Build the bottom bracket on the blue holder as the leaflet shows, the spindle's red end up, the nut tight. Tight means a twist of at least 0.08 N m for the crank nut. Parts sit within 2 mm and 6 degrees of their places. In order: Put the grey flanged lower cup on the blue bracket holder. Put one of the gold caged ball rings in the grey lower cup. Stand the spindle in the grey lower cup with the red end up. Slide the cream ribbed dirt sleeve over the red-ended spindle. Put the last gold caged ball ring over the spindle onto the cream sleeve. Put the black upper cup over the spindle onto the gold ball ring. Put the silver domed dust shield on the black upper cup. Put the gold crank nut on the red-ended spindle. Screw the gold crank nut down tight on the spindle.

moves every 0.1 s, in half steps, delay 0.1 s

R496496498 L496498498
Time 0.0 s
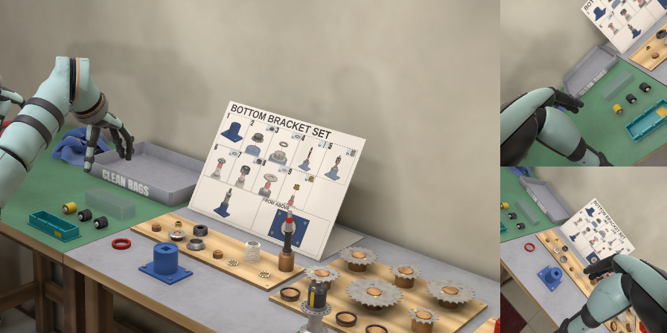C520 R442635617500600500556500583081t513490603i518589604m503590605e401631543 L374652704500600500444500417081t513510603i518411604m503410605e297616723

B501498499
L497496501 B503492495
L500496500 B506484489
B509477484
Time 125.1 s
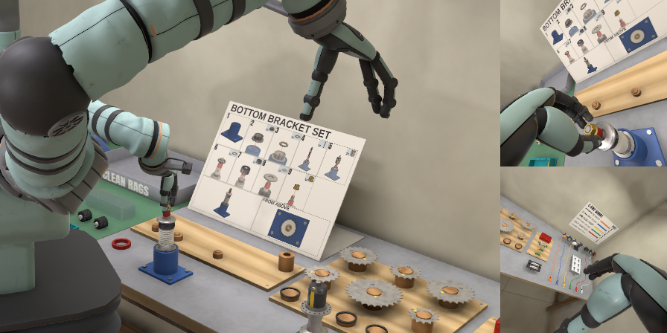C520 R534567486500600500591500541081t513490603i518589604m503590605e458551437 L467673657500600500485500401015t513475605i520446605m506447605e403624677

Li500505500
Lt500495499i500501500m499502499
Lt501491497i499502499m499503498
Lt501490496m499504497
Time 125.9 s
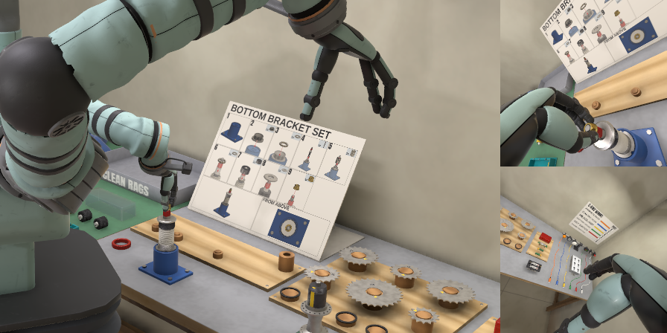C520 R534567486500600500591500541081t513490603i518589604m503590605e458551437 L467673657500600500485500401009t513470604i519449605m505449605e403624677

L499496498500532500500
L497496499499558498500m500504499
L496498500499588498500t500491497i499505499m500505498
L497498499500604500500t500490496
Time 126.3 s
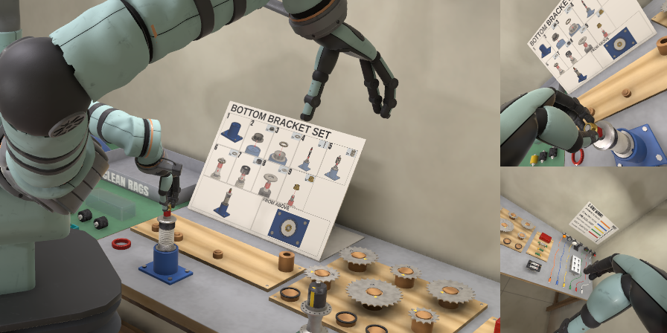C520 R535567486500600500591500541081t513490603i518589604m503590605e458551437 L467673657500600500460500408008t513470604i520449605m505450605e396622678

L497498499499610498500t500489496i499505498m500506498e436408512
L497498499497610499500i499505498
L497498499498608501500t499489496i499505498
L500498500497596499500e498428505
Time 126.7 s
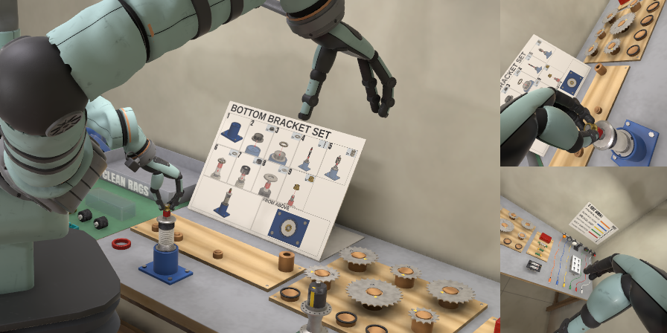C520 R534567486500600500591500541081t513490603i518589604m503590605e458551437 L467673657499600501406499466007t514470604i520450605m505451604e383604681

L500498500496580497500
L499498503497570499500
L497498504498566501500
L499498503498568501500
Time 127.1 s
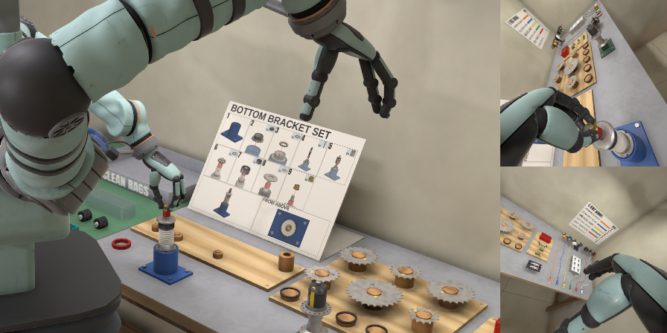C520 R534567486500600500591500541081t513490603i518589604m503590605e458551437 L467673657499600501407499536007t515470604i520450604m505451604e386592682

L500498500497572499500
L499498498497582499500t497489496m501504499
L499498498500596500500
L499498498500604500500
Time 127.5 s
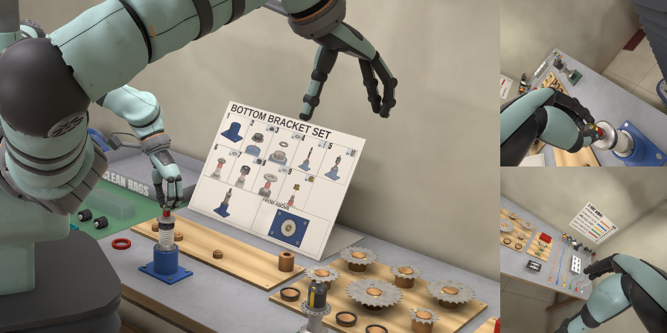C520 R534567486500600500591500541081t513490603i518589604m503590605e458551437 L467673658500600500436500577007t514470604i520450604m505451604e390596682

L499498498500608500500
L499498498501610502500
L497498499502610504500
L498498501504608503500
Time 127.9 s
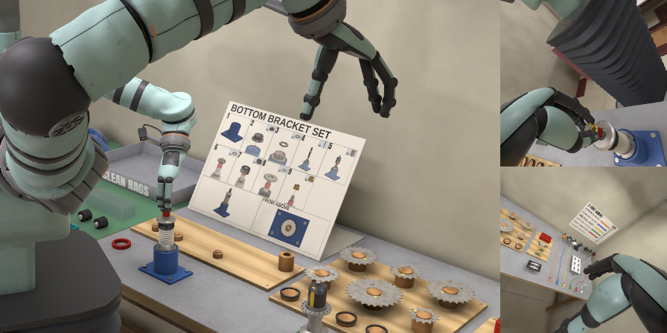C520 R534567486500600500591500541081t513490603i518589604m503590605e458551437 L467673657501600499512501599007t513470604i520450604m506451605e405605682

L498498501503608501500
L497498499503610501500
L498498501504610500500
L498498501504584500500
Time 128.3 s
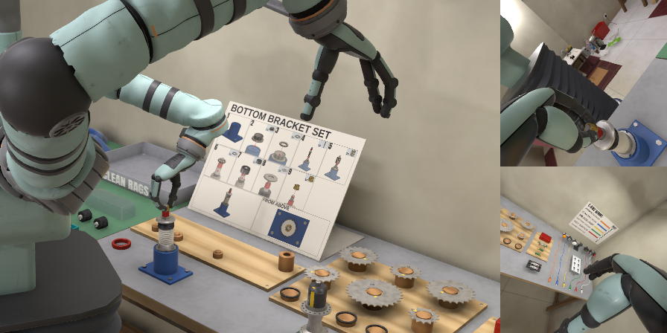C520 R535567486500600500591500541081t513490603i518589604m503590605e457551437 L467673657501600498582500558007t513470604i520450604m506451605e420608678

L498498501503540501500
L498498501503510501500t498491497i499504499m500503499
Lt498493498i499503499
hold
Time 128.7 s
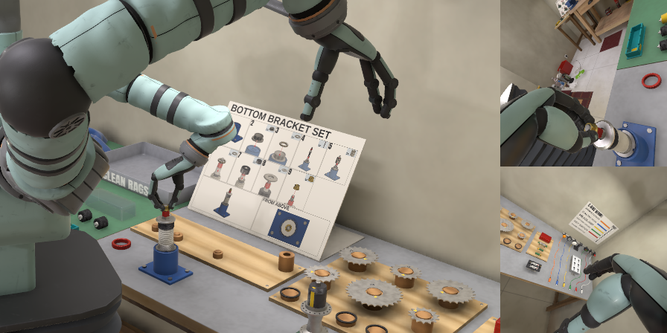C520 R535567485500600500591500541081t513490603i518589604m503590605e457551437 L467673657500600499597500523007t513470604i520450605m506451605e424608677

L498498501m500502499
Lt499491497i499504499m500503499
Lt500488495i499505498m500504498e496516497
Li499506498e490536494
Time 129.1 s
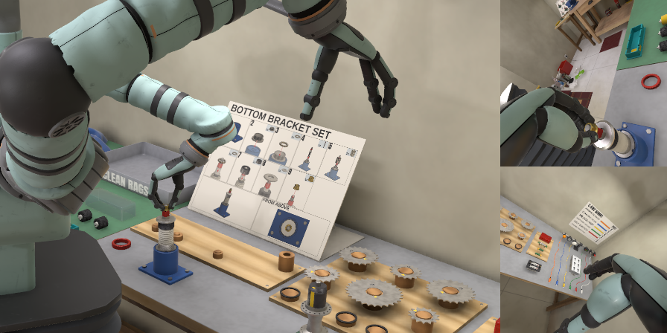C520 R535567486500600500591500541081t513490603i518589604m503590605e457551437 L467673657500600500597500523007t512470604i520450605m506451605e424609677

Lt500487495i499507498m500506498e488546491
Lt500488496e490546490
Lt500490497i498505498m500505498e492540490
L497498499500496500500t500496499i499502499m500502499
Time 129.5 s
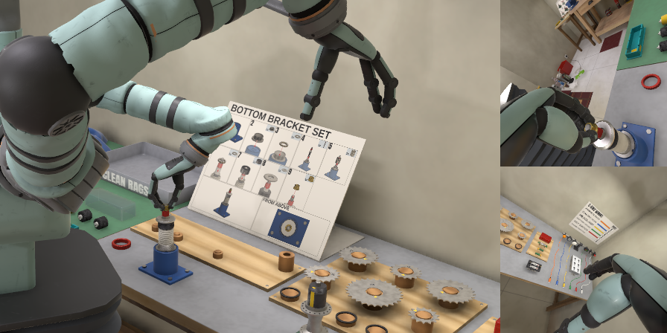C520 R534567486500600500591500541081t513490603i518589604m503590605e457551437 L467673658500600500597500523006t513469604i521450605m506451605e421618675

L499498498500488500500t500500499i500499500m500499500e495516496
L499498498502462499500t500501499i500499500m500498500
L497498499502432499500t500501500i500498500m500498500
L496498500500410500500t500501500i500498500m500497500e459524500
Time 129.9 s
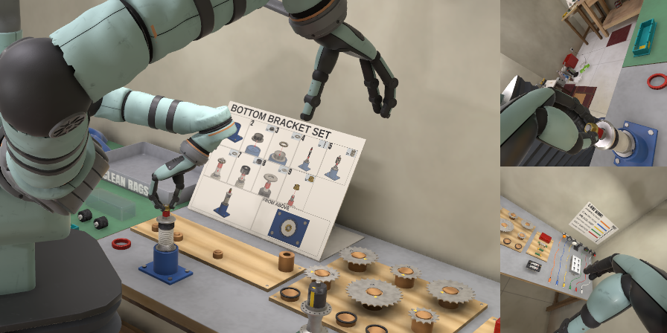C520 R535567485500600500591500541081t513490603i518589604m503590605e458551437 L467673657500600500590500544011t512472604i520448605m506449605e418622675

L496498500500400500500t500502500i500497500m500496500
L496498500500396500500t500503500i500498500
L498498501499394498500e426528498
L498498501499394498500
